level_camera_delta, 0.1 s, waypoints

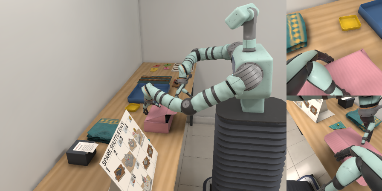R 220 664 1379, 45 81 -38, -89 41 -20, 81, tips 13 -11 103, 18 88 105, 4 85 106. L 21 725 1421, 58 72 38, 81 -56 -20, 81, tips 11 6 103, 18 -90 104, 4 -93 104. Base. Camera 821, -3 40 92, 100 6 0

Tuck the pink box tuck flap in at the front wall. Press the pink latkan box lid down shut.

R495521501504500516500t500501500i500501499m498510498 L500500500500499500494t502503500i500500500m499506501 B500501500
